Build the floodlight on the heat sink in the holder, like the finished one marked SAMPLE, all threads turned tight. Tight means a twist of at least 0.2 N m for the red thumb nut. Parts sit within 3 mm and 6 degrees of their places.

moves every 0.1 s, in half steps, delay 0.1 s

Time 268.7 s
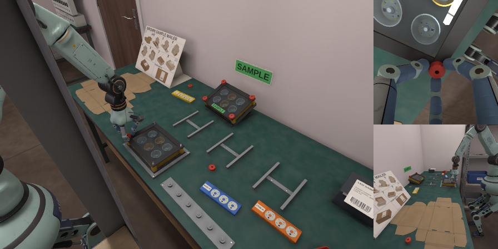C540 R428657418500600500423500436024t500480646i518511647m483510646e398523378

Rt500500499i499499500m501499500
R500502500500508500500t500504498i492495497m506496497
R500502500500548500500t500509496i486492494m513493493
R502500499500588500500t500513494i483491491m516491490
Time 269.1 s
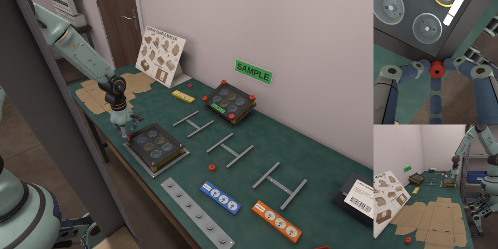C540 R428657418500600500423500436022t500482646i519511646m484509647e398523379

R502500499500606500500t500511495i485493493m514492492
R500500500500610500500t500511495i484492492m515490491
R500500500501612502500
R500500500501610502500
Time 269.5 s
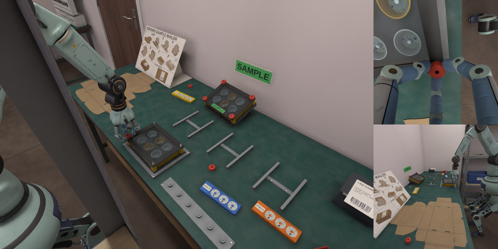C540 R428657418500600500400500505020t500483646i518509646m486509646e398523379

R498498501500610500500i484493492m514491492
R499498503500610500500
R499500503501610502500
R499500503501612502500
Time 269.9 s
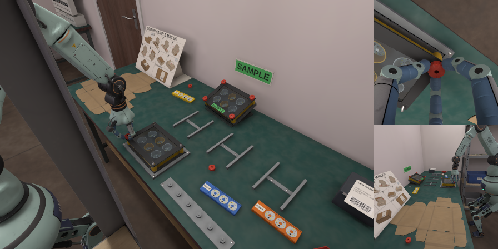C540 R428657418500600500436500577020t500483646i517509646m486508646e398523379

R499498503501610502500
R499498503500610500500
R499500503500612500500
R500500504502610499500
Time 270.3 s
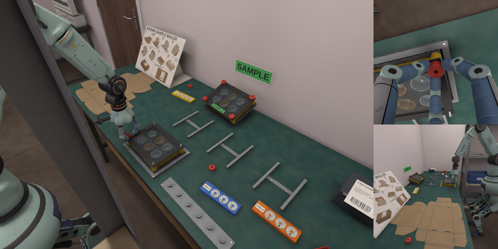C540 R428657417500600500516500599020t500482646i517508646m485508646e398523379

R500498504503608501500t500513494i486495493
R500498504503610501500
R501500504500610500500
R501498504500610500500
